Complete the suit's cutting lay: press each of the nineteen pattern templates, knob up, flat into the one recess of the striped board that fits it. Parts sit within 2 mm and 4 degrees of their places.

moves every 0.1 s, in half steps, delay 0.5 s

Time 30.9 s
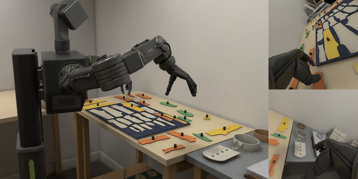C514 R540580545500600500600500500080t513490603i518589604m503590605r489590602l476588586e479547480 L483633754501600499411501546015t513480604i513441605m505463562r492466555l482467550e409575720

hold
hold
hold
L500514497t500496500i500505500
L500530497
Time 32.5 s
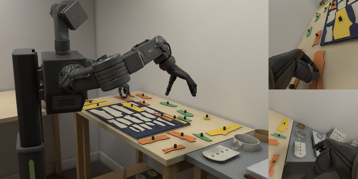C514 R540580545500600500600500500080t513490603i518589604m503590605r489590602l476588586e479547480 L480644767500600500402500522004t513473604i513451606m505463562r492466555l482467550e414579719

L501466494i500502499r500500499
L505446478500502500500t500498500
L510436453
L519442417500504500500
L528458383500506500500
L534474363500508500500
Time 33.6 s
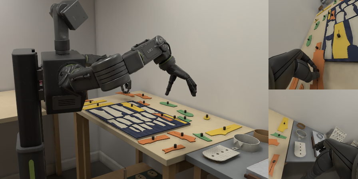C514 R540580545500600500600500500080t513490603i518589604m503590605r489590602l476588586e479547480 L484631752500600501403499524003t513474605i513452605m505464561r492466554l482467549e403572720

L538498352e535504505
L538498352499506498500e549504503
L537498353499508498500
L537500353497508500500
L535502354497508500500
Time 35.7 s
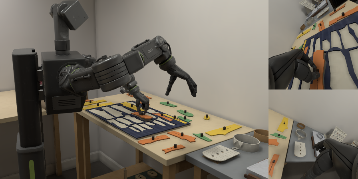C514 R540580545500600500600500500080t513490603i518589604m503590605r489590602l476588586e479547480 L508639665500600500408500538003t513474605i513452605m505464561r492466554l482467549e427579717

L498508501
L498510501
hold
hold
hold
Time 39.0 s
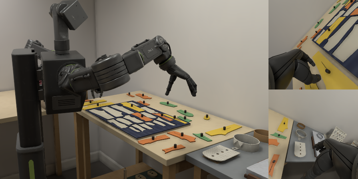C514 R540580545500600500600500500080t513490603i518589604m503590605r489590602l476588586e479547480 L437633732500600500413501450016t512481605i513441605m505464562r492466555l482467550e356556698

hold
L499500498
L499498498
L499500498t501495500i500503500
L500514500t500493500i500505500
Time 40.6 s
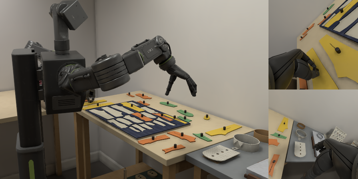C514 R540580545500600500600500500080t513490603i518589604m503590605r489590602l476588586e479547480 L427643742500600500420500440001t512470605i513449606m505464562r492466555l482467550e355558698

L497486500
L500470497
L509450492500508500500e498470491
L523440481500520500500e502462493
L544444466500540500500e510470502
L564458449498558501500e518496516
L577476442497570500500
L583486437499574498500
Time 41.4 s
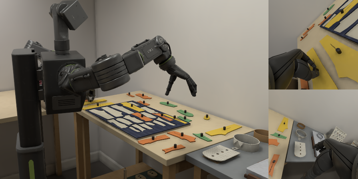C514 R540580546500600500600500500080t513490603i518589604m503590605r489590602l476588586e479547480 L427641742500600500420500440001t512471605i513449605m506464561r492466554l482467549e354556697

L584494436499576498500
L584496436499576498500
L584498436499576498500
L584498436499574498500
L584498436499574498500
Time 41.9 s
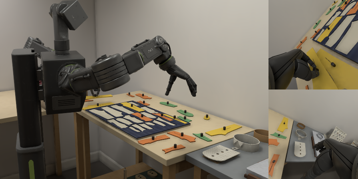C514 R540580545500600500600500500080t513490603i518589604m503590605r489590602l476588586e479547480 L437631735499600500406499467001t512471605i513449605m506464561r492466554l482467549e357553698

L583498437499574498500
L583502437502574499500
L578508438502572499500
L568520447500560500500
L551530458499546498500
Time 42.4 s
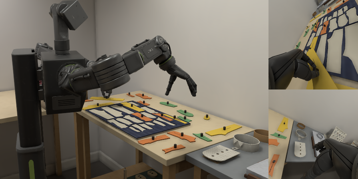C514 R540580545500600500600500500080t513490603i518589604m503590605r489590602l476588586e479547480 L456631721500600500403500525001t512471605i513449605m506464561r492466554l482467549e368562709

L528534474499526498500
L511530488
L500520497
L497512500
hold
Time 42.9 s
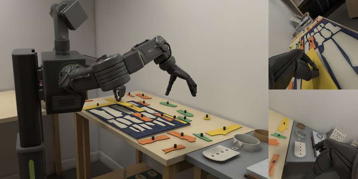C514 R540580545500600500600500500080t513490603i518589604m503590605r489590602l476588586e479547480 L474632708500600500431500572001t512471605i513449605m506464561r492466554l482467549e389569718

L499502498
hold
hold
hold
L499500498
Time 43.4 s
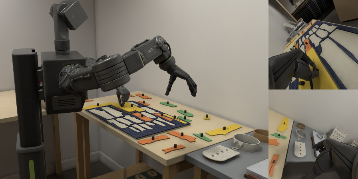C514 R540580545500600500600500500080t513490603i518589604m503590605r489590602l476588586e479547480 L478638704500600500439500579001t512471605i513449605m506464561r492466554l482467549e396571719

L499502498503498500500
L499504498
L497504497
L497506497
L499506498
L499508498
L499508498
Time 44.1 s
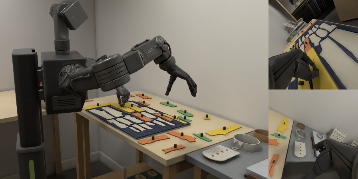C514 R540580545500600500600500500080t513490603i518589604m503590605r489590602l476588586e479547480 L478639704500600500439500579001t512471605i513449605m506464561r492466554l482467549e396571719

L497506500
hold
hold
hold
Lt501499500i500501500
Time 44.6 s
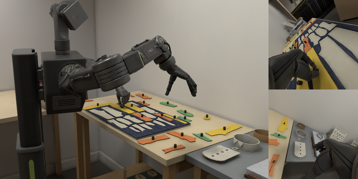C514 R540580545500600500600500500080t513490603i518589604m503590605r489590602l476588586e479547480 L478641704500600501438499579001t512471605i513449605m506464561r492466554l482467549e397572719

L500498500t500501500i500501500
Li500499500
L499494498t500502500i500498500
L499484498t500502500i500497500
L493472501500498500500t500503500i500497500
L476460512500486500500t500509500i500492500m500500501r500500501
L449456526500468500500i499495500l500500501
L418466545500448500500t500506500
L391480559499432498500i500499500m500500501r500500501e371464454
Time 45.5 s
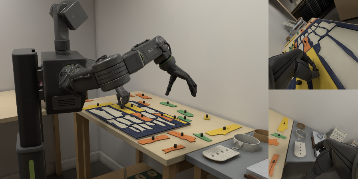C514 R540580545500600500600500500080t513490603i518589604m503590605r489590602l476588586e479547480 L478641704500600501438499579004t512472605i513447606m506464561r492466554l482467549e397572719

L377490565497422500500e367464439
L376496566497420500500
L386502560498426501500
L404508553500438500500
L434514536500456500500
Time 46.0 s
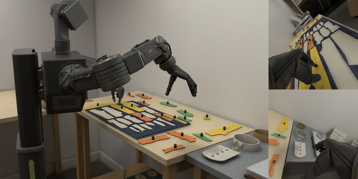C514 R540580545500600500600500500080t513490603i518589604m503590605r489590602l476588586e479547480 L468634710500600501423499563015t512481605i512441606m506464561r492466555l482467550e385567717

L460520520500474500500
L481516508
hold
hold
hold
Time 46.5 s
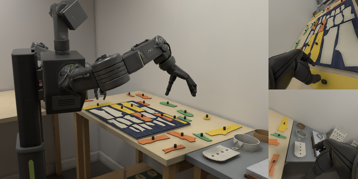C514 R540580545500600500600500500080t513490603i518589604m503590605r489590602l476588586e479547480 L444634724500600500401500513016t512481605i513440606m506464562r492466555l482467550e361560703

hold
L500516500501500502500t501493500i500506500
L500532500
L500538500t500493500i500506500
L499532498t500494500i501507500
L499520498t500494500i501506500
Lt500494500i501507500
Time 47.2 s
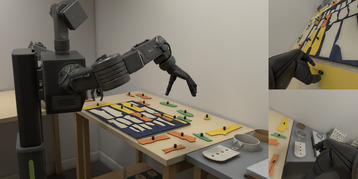C514 R540580545500600500600500500080t513490603i518589604m503590605r489590602l476588586e479547480 L440636726500600500400500505016t512481605i513440606m506464562r492466555l482467550e358558701

Lt500497499i500503499
Li500503498m500500499r500500499
Lt500497498l501500499
Li500503499
Lm500500499r500500499
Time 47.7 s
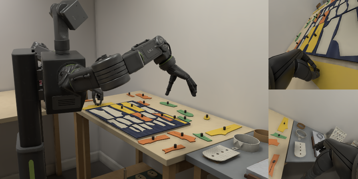C514 R540580545500600500600500500080t513490603i518589604m503590605r489590602l476588586e479547480 L441643726500600500400500505003t513472605i514450606m506464562r492466555l482467550e361560703

L499496498
L499484498
L497468497500502500500
L500448487500512500500
L504436473500526500500
L510442453500548500500
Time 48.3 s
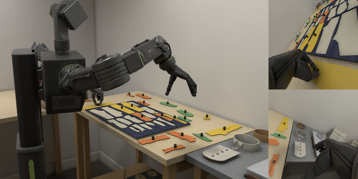C514 R540580545500600500600500500080t513490603i518589604m503590605r489590602l476588586e479547480 L441644726499600500400499505002t512472604i513450605m506464561r492466554l482467549e361560703

L513460434500566500500
L517478423499578498500
L518488418499582498500
L518494418497584500500
L518498418498584501500
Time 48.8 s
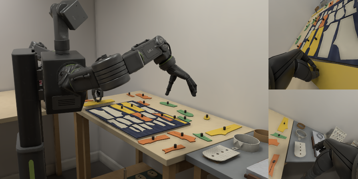C514 R540580545500600500600500500080t513490603i518589604m503590605r489590602l476588586e479547480 L441636724499600500401499512002t512472604i513450606m506464561r492466554l482467549e358559701

L518500418498586501500
L518500418500586500500
L516502416498584501500
L516508419498582501500
L515520430498570501500
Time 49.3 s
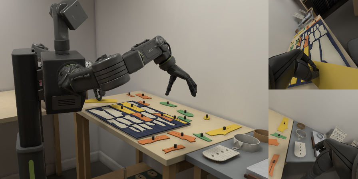C514 R540580545500600500600500500080t513490603i518589604m503590605r489590602l476588586e479547480 L445631708500600501422499563002t512472604i513450606m506464561r492466554l482467549e362562704

L511532447499554498500
L506536466499532498500
L500534484
L499524496500504500500
L499514498
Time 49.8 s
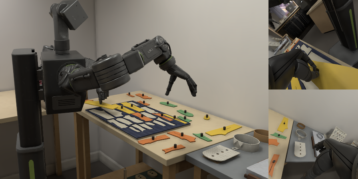C514 R540580545500600500600500500080t513490603i518589604m503590605r489590602l476588586e479547480 L449631692500600501470499595002t512472604i513450606m506464561r492466554l482467549e376565713

hold
hold
hold
L497500500496502501500
L497502500493504501500
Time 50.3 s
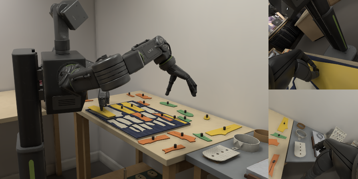C514 R540580545500600500600500500080t513490603i518589604m503590605r489590602l476588586e479547480 L451638683500600500501500600002t512472604i513450606m506464561r492466554l482467549e386568717

L497504500
L497504500
L497506500
L499506498499500498500
L499508498
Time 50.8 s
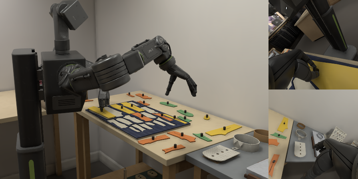C514 R540580545500600500600500500080t513490603i518589604m503590605r489590602l476588586e479547480 L451639683500600500502500600002t512472604i513450606m506464561r492466554l482467549e386568717

L499508498
L497506500
hold
hold
L499500498t500498500
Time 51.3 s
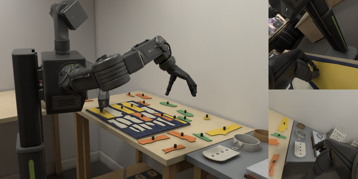C514 R540580545500600500600500500080t513490603i518589604m503590605r489590602l476588586e479547480 L450641683500600497503503600002t512472604i513450606m506464561r492466554l482467549e387569717

Lt500499500i500501500
L499498498t500501500i500499500
L499496498t500501500i500498500
L499486498t500502500i500498500
L497474503500498500500t500503500i499497500
L487462521500488500500t500506500i499494500
L474456544501474502500t501507500i500492500m500500501r500500501l500500501e441486482
L457464574501456502500i500494500e418484467
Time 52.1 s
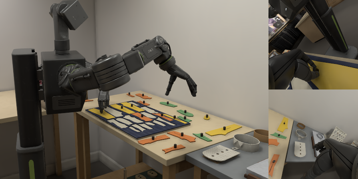C514 R540580545500600500600500500080t513490603i518589604m503590605r489590602l476588586e479547480 L450642683500600497503503600002t512472605i513450606m506464561r492466554l482467549e387569717

L444478598501442502500
L435490613501434502500m500500501r500500501
L433496620503432503500
L432498621503430503500
L432500621503430503500
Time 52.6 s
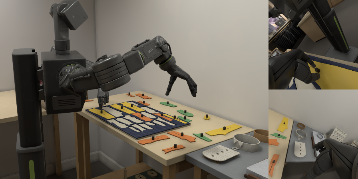C514 R540580545500600500600500500080t513490603i518589604m503590605r489590602l476588586e479547480 L449636686500600497496503600011t512478605i512444606m506464561r492466554l482467549e382567716

L432500621504430502500e456500466
L433498620504430502500e468502474
L433498620503430500500
L435500619503430500500
L440504609504436502500
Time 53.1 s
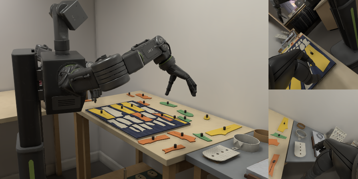C514 R540580545500600500600500500080t513490603i518589604m503590605r489590602l476588586e479547480 L437633708500600497455502589016t513481605i513440606m506464562r492466555l482467550e364563706

L449508592504446502500
L464516563504462502500
L478520536503478500500
L491516515503490500500
hold
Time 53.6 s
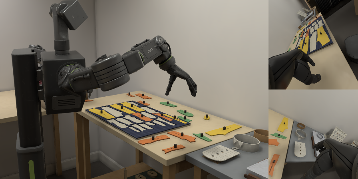C514 R540580545500600500600500500080t513490603i518589604m503590605r489590602l476588586e479547480 L421633738500600498412501548016t513481605i513440606m506464562r492466555l482467550e357563700

hold
hold
L500514500t500497500i500505500
L500530500t500494500i500507500
L500538500i500507500
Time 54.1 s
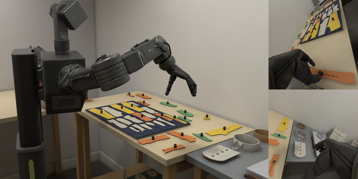C514 R540580545500600500600500500080t513490603i518589604m503590605r489590602l476588586e479547480 L413636751500600499403500523016t513481605i513440606m506464562r492466555l482467550e357564701

L500534500t500495500i501508500
L500520497t500495500i501507500
Lt500496500i501508500
Lt500495500i501508499
L499500498t500498499i501505498
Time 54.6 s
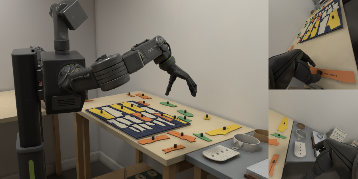C514 R540580545500600500600500500080t513490603i518589604m503590605r489590602l476588586e479547480 L413639752500600500402500522012t513478605i513444606m506464562r492466555l482467550e358565701

Li500504498m500500499r500500499l500500499
Li500502499
Li500501499m500500498
L499496498
L499484498
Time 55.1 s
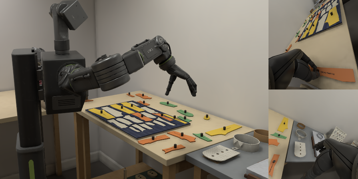C514 R540580545500600500600500500080t513490603i518589604m503590605r489590602l476588586e479547480 L414643752500600500402500522003t513473605i513452607m506464562r492466555l482467550e359567702

L500468497
L514448486500494500500
L534438469500488500500
L565444444500476500500
L590458423500466500500
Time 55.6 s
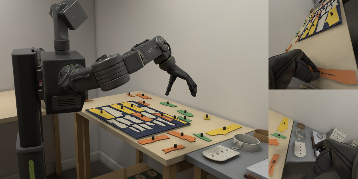C514 R540580545500600500600500500080t513490603i518589604m503590605r489590602l476588586e479547480 L414643752500600500402500522004t513476605i514455606m506464560r492466554l482467549e359567702

L605476410500460500500
L610488407502460499500
L597494417500466497500
L580498431499472496500
L567500440499476496500e566436526
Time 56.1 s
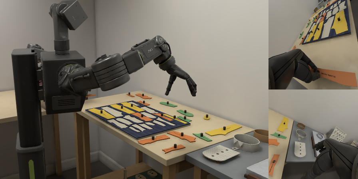C514 R540580545500600500600500500080t513490603i518589604m503590605r489590602l476588586e479547480 L421633746499600501401499512004t512476605i514455606m506464560r492466554l482467549e356561699

L564502439497478497500e552468525
L570500434497476497500
L574498433499472498500
L584496433500468497500
L597496425503462497500
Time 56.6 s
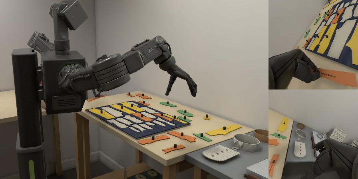C514 R540580545500600500600500500080t513490603i518589604m503590605r489590602l476588586e479547480 L442630728498600501401499485004t512476605i514455606m506464560r492466554l482467549e362546701

L609498415502458496500
L614496408502456496500
L602496416502462496500
L574496436502472499500
L548498455502480499500
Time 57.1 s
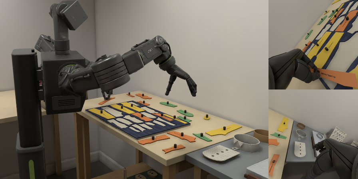C514 R540580545500600500600500500080t513490603i518589604m503590605r489590602l476588586e479547480 L459631713499600499406498466004t512476605i514455606m506464560r492466554l482467549e370550708

L534498466500486500500
L530498470500488500500
L531500472500488500500e565510503
L533500468500488500500e573484504
L540500464500488500500e592452502
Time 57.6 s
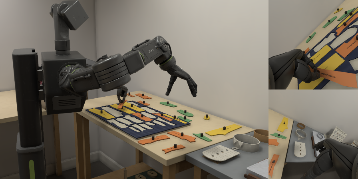C514 R541580545500600500600500500080t513490603i518589604m503590605r489590602l476588586e479547480 L481631697500600500419500441004t512476605i514455606m506464560r492466554l482467549e394571719

Re500498500 L546498459500484500500e619420490
L554496455500480500500e635408474
L560496453503476500500e641404461
L575496440503470500500e662412429
L594496422501464502500e676418399
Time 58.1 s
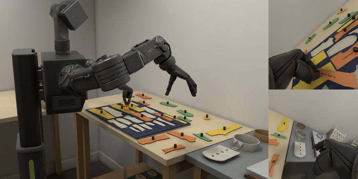C514 R540580545500600500600500500080t513490603i518589604m503590605r489590602l476588586e479547480 L488631689500600500425500433004t512476605i514455606m506464560r492466554l482467549e409576720

L607498409500460500500e671438374
L613496404500458500500e654448354
L611500403502458499500e634460339
L608504405500460497500e612478334
L593516415500466497500e584512360
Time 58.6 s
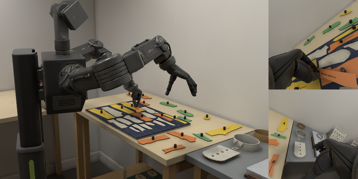C514 R540580545500600500600500500080t513490603i518589604m503590605r489590602l476588586e479547480 L503631678500600500438500421004t512476605i514455606m506464560r492466554l482467549e438557714

L573528432499474498500e561542395
L542534460499484498500
L517536483
L502528499
L496518501
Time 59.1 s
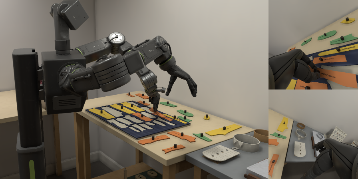C514 R541580545500600500600500500080t513490603i518589604m503590605r489590602l476588586e479547480 L528632658499600501467501406004t512476605i514455606m506464560r492466554l482467549e472546682

hold
L497502500
L498500501
hold
hold
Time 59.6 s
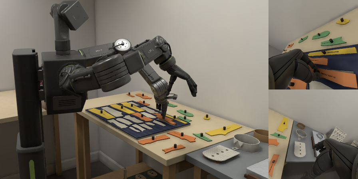C514 R540580545500600500600500500080t513490603i518589604m503590605r489590602l476588586e479547480 L536639651500600500476500403004t512476605i514455606m506464560r492466554l482467549e480554668

hold
hold
L497498503
hold
L495498504
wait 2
